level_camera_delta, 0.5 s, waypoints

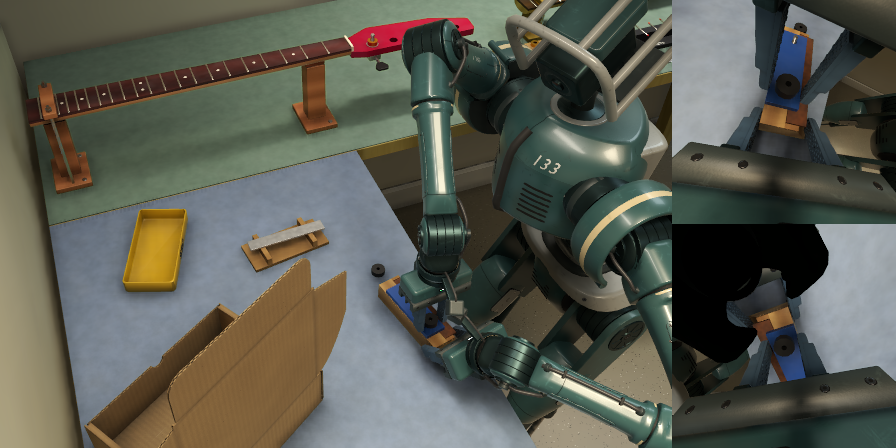R 157 1057 805, 0 100 0, -90 0 -44, 36. L 182 1093 782, -37 66 65, 84 -6 54, 58. Base. Camera 1116, 0 72 70, 100 1 0

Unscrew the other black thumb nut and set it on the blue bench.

R500500500500500500483 L500502500499500501497 B500500500
